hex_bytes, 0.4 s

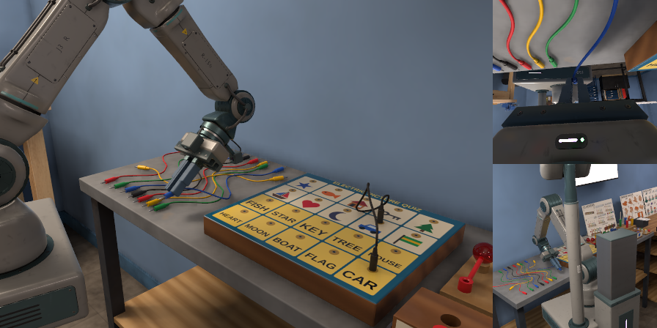R -147 343 798, -55 65 -53, 70 0 -72, 10. Base. Camera 1222, 0 34 94, 100 0 0

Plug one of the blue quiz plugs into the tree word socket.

51A9FD563830AB7829FFF800800800
